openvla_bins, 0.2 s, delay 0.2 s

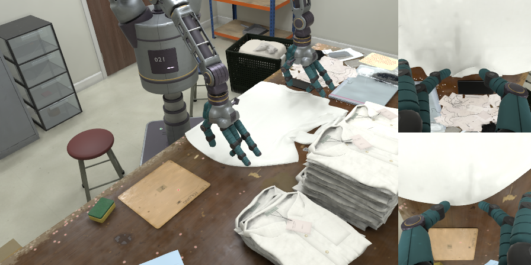R 102 61 1612, 11 81 58, 73 33 -59, 83, tips 0 -58 232, 37 160 211, 0 54 234, -37 160 211. L 529 -253 1956, 11 80 60, -72 -35 60, 83, tips 0 57 231, 37 -156 214, 0 -54 235, -37 -164 207. Camera 1851, -10 -80 -60

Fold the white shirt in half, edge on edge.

131 138 137 129 127 129 105 128 128 128 128 128 128 128 128 128 128 128 128 128 140 135 128 128 128 105 128 128 128 128 128 128 128 128 128 128 128 128
